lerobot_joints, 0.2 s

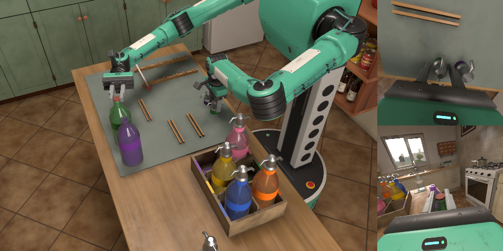R joints 61 18 -58 56 -37 40 -88, 822 5 228, 35 94 0, 94 -35 0, 24. L joints 85 19 -109 115 -104 73 96, 428 11 46, 1 0 -100, -3 -100 0, 50. Torso joints 706. Base. Camera 979 984 1055, -28 -64 -71, -91 42 -2
{"right_j1.pos": 61.4, "right_j2.pos": 18.0, "right_j3.pos": -57.5, "right_j4.pos": 55.9, "right_j5.pos": -36.5, "right_j6.pos": 39.9, "right_j7.pos": -87.9, "right_grip.pos": 22, "left_j1.pos": 85.4, "left_j2.pos": 19.2, "left_j3.pos": -109.3, "left_j4.pos": 114.6, "left_j5.pos": -103.9, "left_j6.pos": 73.0, "left_j7.pos": 96.3, "left_grip.pos": 45, "t1.pos": 705.6, "forward.pos": 0.0, "left.pos": 0.0, "turn_left.pos": 0.0}

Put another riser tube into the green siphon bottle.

{"right_j1.pos": 61.3, "right_j2.pos": 17.9, "right_j3.pos": -57.5, "right_j4.pos": 55.8, "right_j5.pos": -36.5, "right_j6.pos": 39.9, "right_j7.pos": -88.0, "right_grip.pos": 59, "left_j1.pos": 85.4, "left_j2.pos": 19.2, "left_j3.pos": -109.3, "left_j4.pos": 114.6, "left_j5.pos": -103.8, "left_j6.pos": 73.0, "left_j7.pos": 96.2, "left_grip.pos": 9, "t1.pos": 705.4, "forward.pos": 0.1, "left.pos": 0.0, "turn_left.pos": 0.0}
